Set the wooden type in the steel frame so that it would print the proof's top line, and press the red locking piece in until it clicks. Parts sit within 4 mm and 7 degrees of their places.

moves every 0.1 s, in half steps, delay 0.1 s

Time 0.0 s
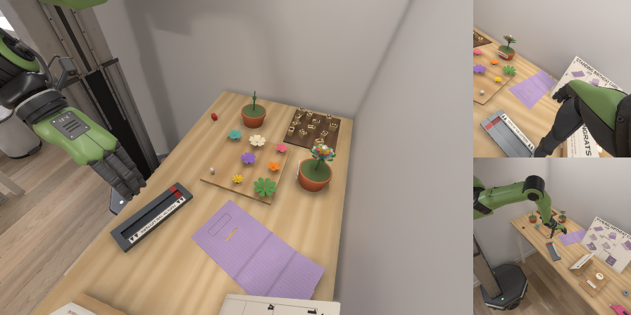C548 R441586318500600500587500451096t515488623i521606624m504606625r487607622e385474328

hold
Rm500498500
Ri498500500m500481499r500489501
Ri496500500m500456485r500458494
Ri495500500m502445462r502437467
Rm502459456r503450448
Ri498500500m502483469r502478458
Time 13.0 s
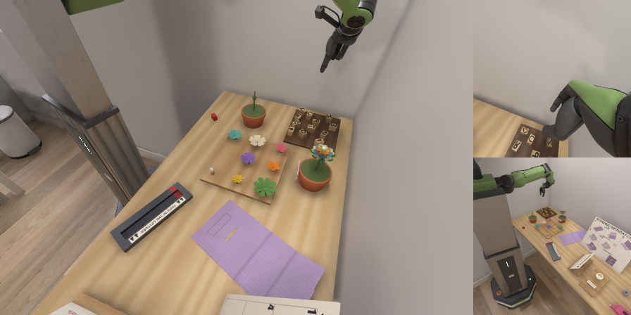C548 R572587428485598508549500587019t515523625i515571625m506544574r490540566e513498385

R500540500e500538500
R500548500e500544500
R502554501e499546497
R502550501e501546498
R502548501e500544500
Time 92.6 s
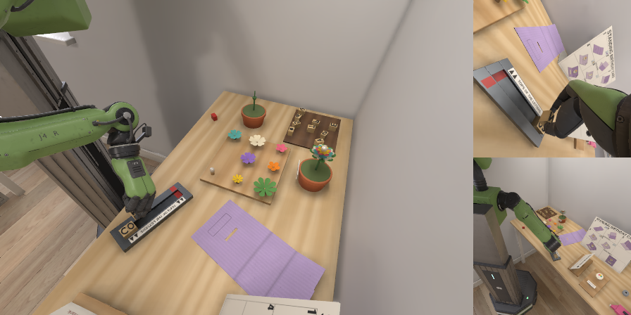C548 R436626320460586467574509434011t515528624i515565625m506545564r490543557e387555303

R501510498503500499500
R500506500
hold
hold
Rt502508498i501494499
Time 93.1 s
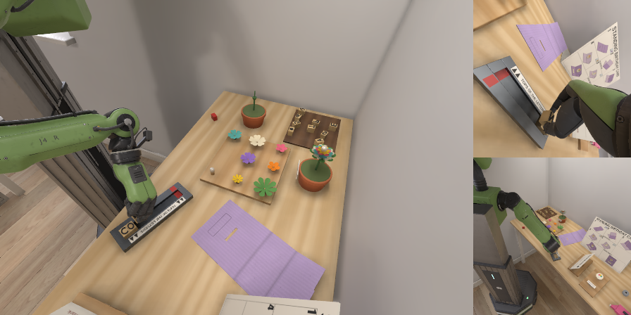C548 R436629319460586469574511434011t515528624i515565625m506545564r490543557e386555304

hold
hold
R498504499500502500500
R498506499
R498510499502502501500
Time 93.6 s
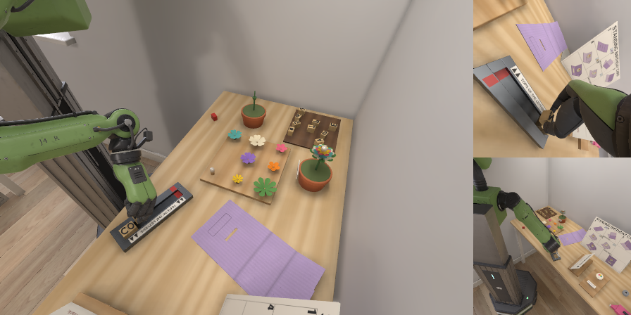C548 R435630319460586470574511433011t516529624i515566626m506545564r490543557e386556304

R499514497t500506498i501492498
R499516497502500501500
R501516498502500501500
R501512498501500503500
R500508500
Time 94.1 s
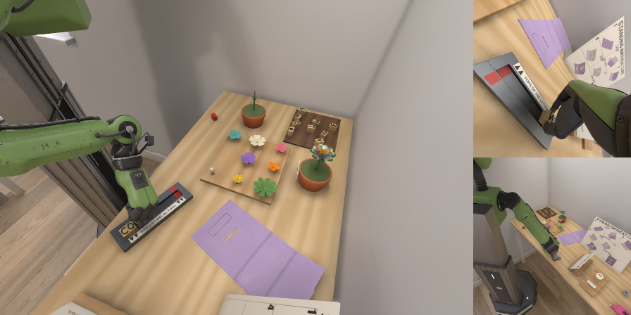C548 R435633319458586471573513433011t516529624i515565626m506545564r490543557e384558306

R502506501
R503504499
R503504497
hold
R501502498501500498500
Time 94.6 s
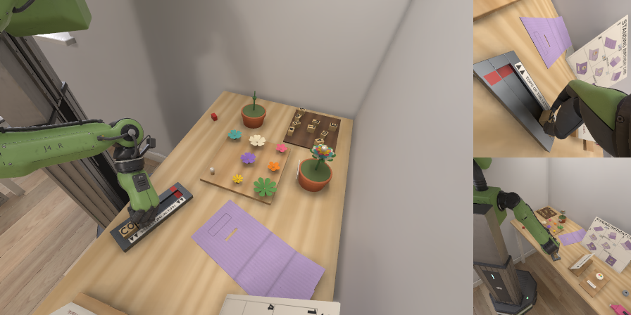C548 R436635318458586471573513433012t515528624i515565625m506545564r490543557e384558306

R501502498
R499504497501500498500
R497506497501502498500
R497506497501502498500
R496506499503502497500
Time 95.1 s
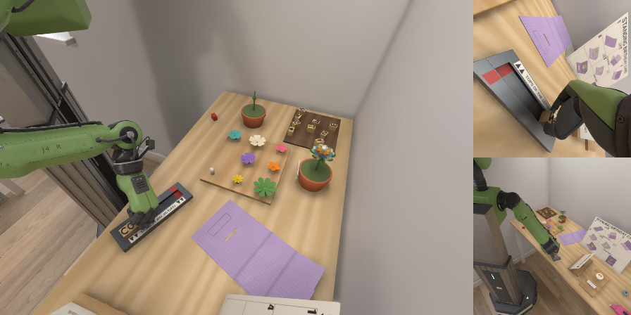C548 R435636318459587473573513432012t515528624i515564625m506545564r490543557e384558306

hold
R498502499500500500500
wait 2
Rt500504499i500497499
Rt500501500i500500501
Rt500499500i500502500
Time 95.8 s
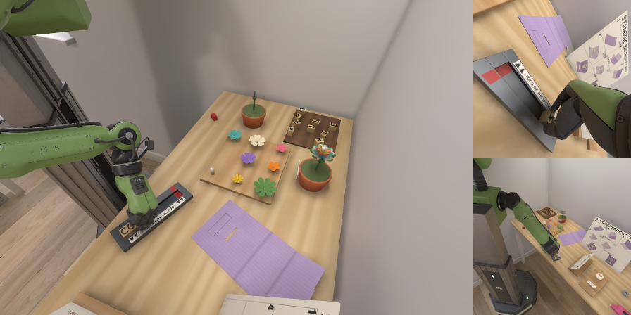C548 R435636318460588473573512432012t515528624i515564625m506545564r490543557e384557306

Rt500497500i500503500
Rt500497500i500504500
hold
Ri500505501
hold
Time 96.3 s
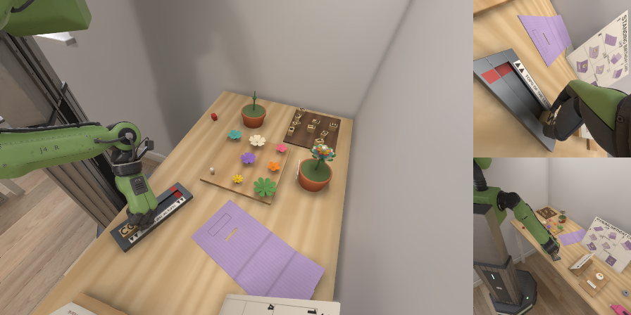C548 R435636318460588473572513432016t515524624i515565625m506545564r490543557e384557306

Ri500506501
hold
Ri500506501
Ri500506500
Ri500506500
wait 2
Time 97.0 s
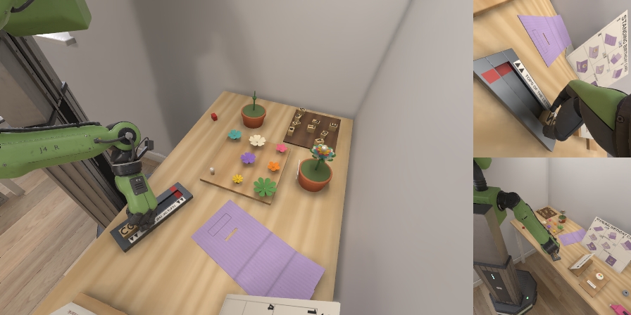C548 R435636318460588473572512432019t515524624i515570625m506545564r490543557e384557306

R500498500i500504501
R500486500e500482500
R500468500i500501501e500466500
R500452500i500498500m500499505r500498504e501454498
R500448500m500500506r500499505e503450497
R500450500m500500506r500499505e501452498
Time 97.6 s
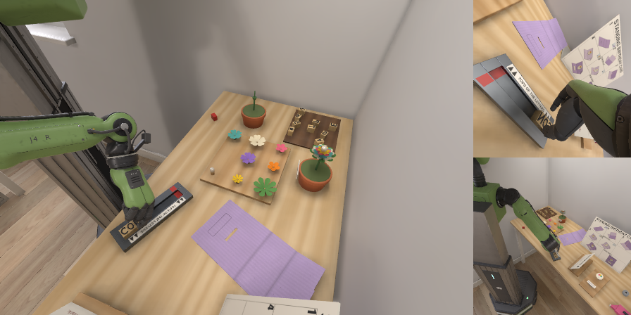C548 R435627318460588473573512432019t515523624i515572626m506544569r490541560e384548305

R501462498m500500505r500499505e499460502
R501478498t500499500m500500502r500499504e499474504
Rm500500502
Rm500500502
Rr500500501
